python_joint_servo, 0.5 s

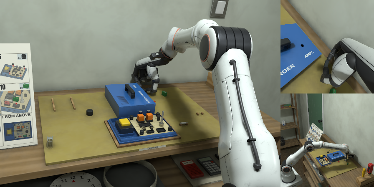R joints 26 43 63 15 54 -65, 797 -250 832, 0 0 -100, 99 16 0, 15, tips 24 40 155, 25 91 156, 9 63 93, -14 59 83, -31 58 75. Torso joints 346. Base. Camera -108 389 1310, 75 -52 -41, -53 -84 9
arm.servo_j([0.451, 0.744, 1.105, 0.260, 0.939, -1.127])
arm.gripper.move(0.015)
arm.move_thumb(0.024, 0.040, 0.155)
arm.move_index(0.025, 0.091, 0.156)
arm.move_middle(0.009, 0.063, 0.093)
arm.move_ring(-0.014, 0.059, 0.083)
arm.move_little(-0.031, 0.058, 0.075)
torso.move(0.346)
base.move(0.000, 0.000, 0.000)

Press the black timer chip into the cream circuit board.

arm.servo_j([0.497, 0.742, 0.988, 0.255, 1.241, -1.466])
arm.gripper.move(0.001)
arm.move_thumb(0.025, 0.048, 0.152)
arm.move_index(0.026, 0.085, 0.154)
arm.move_middle(0.009, 0.063, 0.090)
arm.move_ring(-0.015, 0.060, 0.080)
arm.move_little(-0.031, 0.059, 0.073)
